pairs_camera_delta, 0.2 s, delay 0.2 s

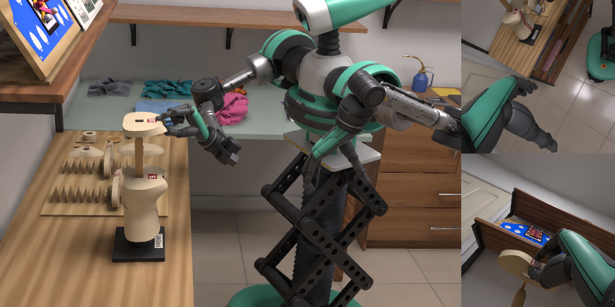R -177 -79 1461, -93 10 -36, 6 -91 -40, 5, tips 16 31 124, 16 58 126, 7 45 63, -10 43 56, -22 42 51. L 231 62 1232, 27 92 27, 88 -13 -46, 96, tips 15 12 123, 21 -106 124, 4 -106 125, -13 -107 122, -28 -104 102. Base. Camera 910, 6 -91 -41

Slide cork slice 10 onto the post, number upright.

R: position x=-1 y=+10 z=+6 rotation rx=+1.9 ry=+0.2 rz=+2.5 grip=-5 thumb thumb_x=+1 thumb_y=+15 thumb_z=-4 index index_x=+3 index_y=-16 index_z=-6 middle middle_x=+0 middle_y=+0 middle_z=+0 ring ring_x=+0 ring_y=+0 ring_z=+0 little little_x=+1 little_y=-1 little_z=+1 | L: position x=+0 y=+0 z=+0 | base forward=+0 left=+0 turn_left=+0.0
